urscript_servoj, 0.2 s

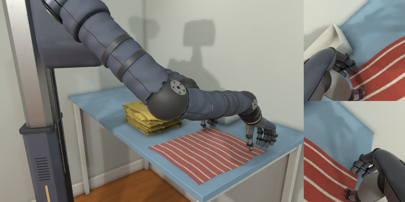R joints 41 27 -56 67 44 -38 7, 645 -156 27, 7 3 -100, 89 44 7, 36, tips 15 21 125, 21 72 125, 4 72 125, -12 73 122, -28 75 109. L joints 42 12 -77 80 3 -86 96, 546 40 26, 6 3 -100, -90 -44 -7, 36, tips 15 -21 124, 21 -72 125, 4 -73 125, -13 -73 121, -28 -75 109. Torso joints 804. Base. Camera 173 -854 442, 13 94 -30, 99 -15 -2
servoj([0.7171, 0.4763, -0.9733, 1.1693, 0.7704, -0.6683, 0.1155]) # right
rq_move(160) # right
set_thumb([0.015, 0.021, 0.125]) # right
set_index([0.021, 0.072, 0.125]) # right
set_middle([0.004, 0.072, 0.125]) # right
set_ring([-0.012, 0.073, 0.122]) # right
set_little([-0.028, 0.075, 0.109]) # right
servoj([0.7384, 0.2060, -1.3411, 1.3939, 0.0504, -1.4970, 1.6674]) # left
rq_move(158) # left
set_thumb([0.015, -0.021, 0.124]) # left
set_index([0.021, -0.072, 0.125]) # left
set_middle([0.004, -0.073, 0.125]) # left
set_ring([-0.013, -0.073, 0.121]) # left
set_little([-0.028, -0.075, 0.109]) # left
set_torso([0.804])
set_base([0.000, 0.000, 0.0000])

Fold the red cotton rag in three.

servoj([0.7147, 0.4690, -0.9750, 1.1535, 0.7699, -0.6558, 0.1094]) # right
rq_move(161) # right
servoj([0.7343, 0.2028, -1.3426, 1.3807, 0.0444, -1.4853, 1.6708]) # left
rq_move(159) # left
set_little([-0.028, -0.076, 0.109]) # left
set_base([0.000, 0.000, 0.0003])
